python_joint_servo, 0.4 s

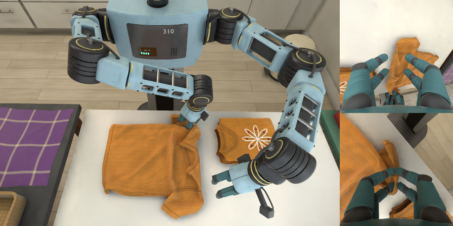R joints 109 -11 -108 89 -61 73 133, 305 121 66, -15 -6 -99, -72 69 7, 0, tips 18 -10 129, 19 6 128, -19 7 128, -19 -8 128. L joints 95 43 -87 73 -72 86 -44, 568 203 152, 1 -34 -94, 26 -91 33, 34, tips 18 25 131, 19 -25 131, -19 -25 131, -19 25 131. Torso joints 595. Base. Camera 715 58 749, -54 -2 -84, -2 100 -1
right.servo_j([1.900, -0.189, -1.887, 1.548, -1.060, 1.271, 2.329])
right.gripper.move(0.000)
right.move_thumb(0.018, -0.010, 0.129)
right.move_index(0.019, 0.006, 0.128)
right.move_middle(-0.019, 0.007, 0.128)
right.move_ring(-0.019, -0.008, 0.128)
left.servo_j([1.653, 0.754, -1.516, 1.276, -1.251, 1.509, -0.776])
left.gripper.move(0.034)
left.move_thumb(0.018, 0.025, 0.131)
left.move_index(0.019, -0.025, 0.131)
left.move_middle(-0.019, -0.025, 0.131)
left.move_ring(-0.019, 0.025, 0.131)
torso.move(0.595)
base.move(0.000, 0.000, 0.000)

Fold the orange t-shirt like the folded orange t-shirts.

right.servo_j([1.937, -0.232, -1.905, 1.585, -1.121, 1.136, 2.542])
right.move_thumb(0.018, 0.007, 0.120)
right.move_index(0.019, -0.018, 0.113)
right.move_middle(-0.019, -0.018, 0.112)
right.move_ring(-0.019, 0.018, 0.112)
left.move_ring(-0.019, 0.024, 0.131)
